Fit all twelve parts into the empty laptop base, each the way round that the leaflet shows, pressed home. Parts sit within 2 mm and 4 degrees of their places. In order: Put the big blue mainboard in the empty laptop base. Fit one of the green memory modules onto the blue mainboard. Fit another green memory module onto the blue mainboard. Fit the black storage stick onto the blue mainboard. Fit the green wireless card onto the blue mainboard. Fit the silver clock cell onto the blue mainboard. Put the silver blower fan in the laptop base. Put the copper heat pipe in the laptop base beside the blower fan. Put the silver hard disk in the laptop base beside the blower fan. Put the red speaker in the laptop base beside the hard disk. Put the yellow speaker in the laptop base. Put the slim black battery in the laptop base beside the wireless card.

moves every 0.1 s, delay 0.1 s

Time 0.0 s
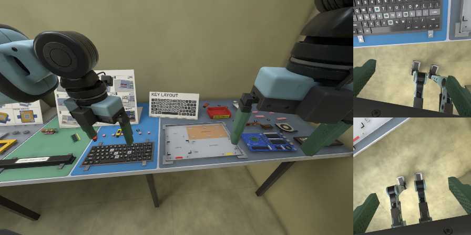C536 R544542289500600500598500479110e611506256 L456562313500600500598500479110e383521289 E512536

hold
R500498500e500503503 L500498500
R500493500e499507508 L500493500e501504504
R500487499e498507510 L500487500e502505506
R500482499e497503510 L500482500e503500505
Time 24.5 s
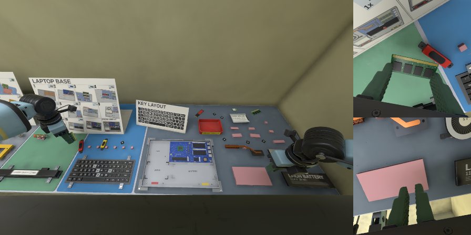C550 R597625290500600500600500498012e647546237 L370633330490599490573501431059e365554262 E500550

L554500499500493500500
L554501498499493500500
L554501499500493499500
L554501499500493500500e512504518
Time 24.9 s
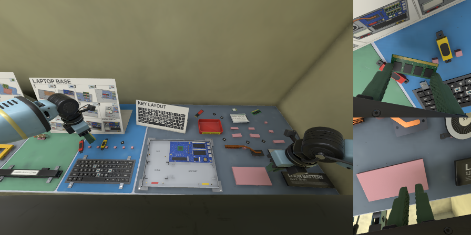C550 R597625290500600500600500498012e647546237 L394633329491599489580500440059e368556266 E500550

L554500499500493500500e515504521
L554500499500493500500e517506521
L554500499500493499500e519507522
L554501499500493499500e522508523
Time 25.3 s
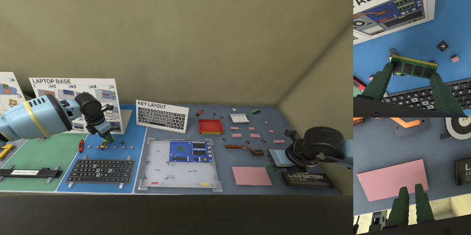C550 R597625290500600500600500498012e647546237 L418633328492599488586501449059e374558275 E500550

L554500499500493500500e525508523
L554500499500493500500e527508523
L554501499500493500500e529508523
L554501499500493500500
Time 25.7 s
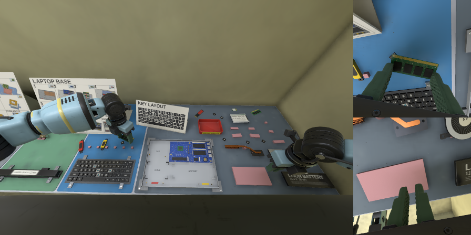C550 R597625290500600500600500498012e647546237 L442633328494599488591500458059e385561285 E500550

L554499499500493499500
L554500499500493499500
L554501499500493500500
L554501499500493500500e541505518
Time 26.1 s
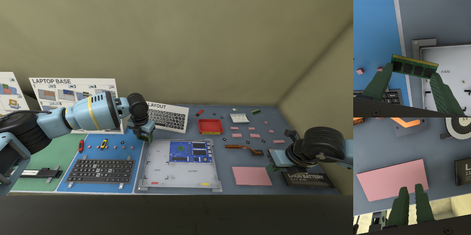C550 R597625290500600500600500498012e647546237 L469633327496599487595500470059e405567296 E500550

L554500499501493500500e543503516
L554500499501493500500e544504512
L554500499500493500500e546504509
L554500498500493500500e548504507
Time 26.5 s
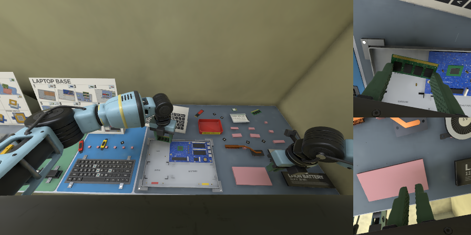C550 R597625290500600500600500498012e647546237 L491633326497599486598500479059e419568301 E500550

L555500498501493499500e548503504
L554500499501493499500
L553500500500493500500
L552502499500493500500
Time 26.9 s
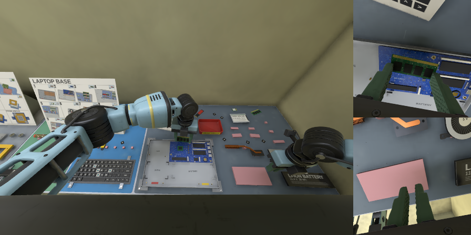C550 R597625290500600500600500498012e647546237 L518633325499599485600500492059e448569302 E500550

L543508499501495499500
L531516499501496499500
L516519499
L506517500501499500500
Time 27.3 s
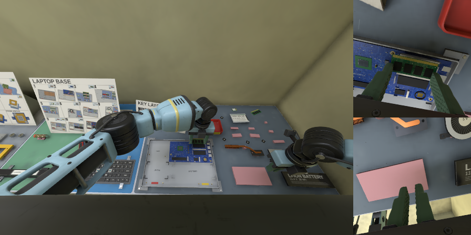C550 R597625290500600500600500498012e647546237 L532638324500599485600500498059e462571299 E500550

L501511501
hold
hold
hold
L499502500500501501500
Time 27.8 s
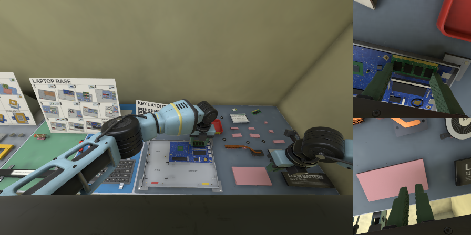C550 R597625290500600500600500498012e647546237 L532642324500599486600500499059e464573297 E500550

L499504500499501501500
L500505500
L500506500
hold
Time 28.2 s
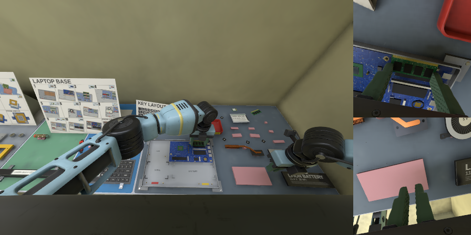C550 R597625290500600500600500498012e647546237 L532642325499599485600500498059e465573297 E500550

hold
L499504500499500501500
L499503500498500501500
L499502499498500501500
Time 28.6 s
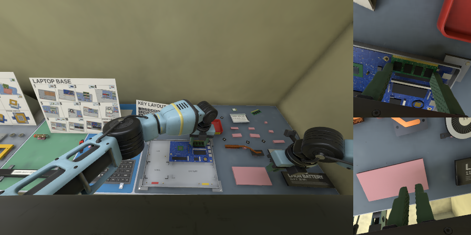C550 R597625290500600500600500498012e647546237 L532642325499599485600500498059e466573297 E500550

L499503499497500501500
L499504499
L499506499
hold
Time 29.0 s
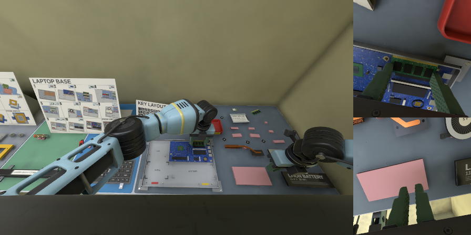C550 R597625290500600500600500498012e647546237 L532642325499598482600501498059e467573296 E500550

hold
L499504499
L499502499500500500500
L499502499501500500500
L499503499502500501500
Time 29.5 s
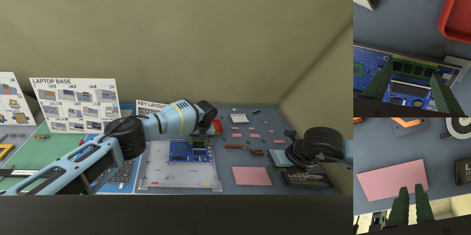C550 R597625290500600500600500498012e647546237 L532642325499598482600500498059e466573296 E500550

L499503499502500501500e498498502
L499504499
L499505499501500501500
hold
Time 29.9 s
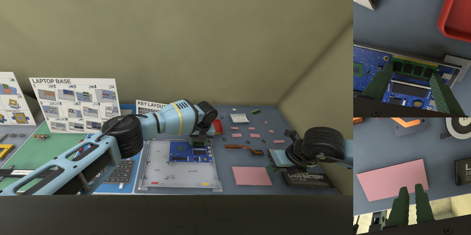C550 R597625290500600500600500498012e647546237 L532642324500599485600500498059e465572297 E500550

L499506499
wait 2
L498504499
L498503499
L498504500
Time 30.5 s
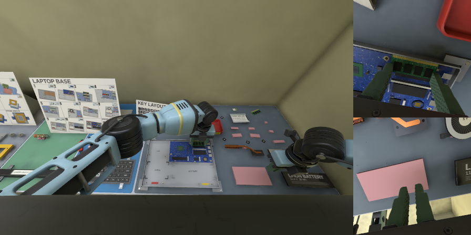C550 R597625290500600500600500498012e647546237 L532642324500599486600500498059e465572297 E500550

L498506500
hold
hold
L498502499
